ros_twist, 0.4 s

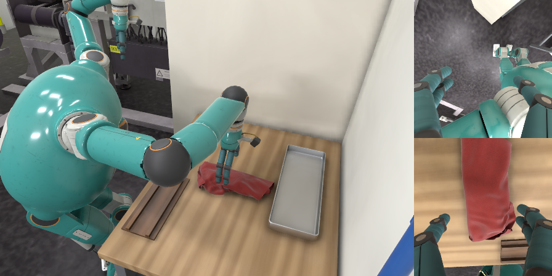R 468 -284 941, 0 0 -100, -60 -80 0, 117, tips 0 -68 146, 12 66 147, -12 66 147. L 197 327 1101, -10 -1 -99, -1 -100 1, 106, tips 0 62 145, 12 -61 146, -12 -61 146. Base. Camera 209 -950 1583, 21 77 -60, 97 -26 1

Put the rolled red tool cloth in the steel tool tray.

right_twist: {linear: {x: -0.003, y: -0.004, z: -0.072}, angular: {x: 0.00, y: 0.00, z: 0.00}}
right_gripper: {position: 0.118}
right_thumb: {thumb_x: 0.000, thumb_y: 0.000, thumb_z: 0.000}
right_index: {index_x: 0.000, index_y: 0.000, index_z: 0.000}
right_middle: {middle_x: 0.000, middle_y: 0.000, middle_z: 0.000}
left_twist: {linear: {x: 0.000, y: 0.000, z: 0.000}, angular: {x: 0.00, y: 0.00, z: 0.00}}
left_gripper: {position: 0.107}
left_thumb: {thumb_x: 0.000, thumb_y: 0.000, thumb_z: 0.000}
left_index: {index_x: 0.000, index_y: 0.000, index_z: 0.000}
left_middle: {middle_x: 0.000, middle_y: 0.000, middle_z: 0.000}
cmd_vel: {linear: {x: 0.000, y: 0.000}, angular: {z: 0.000}}
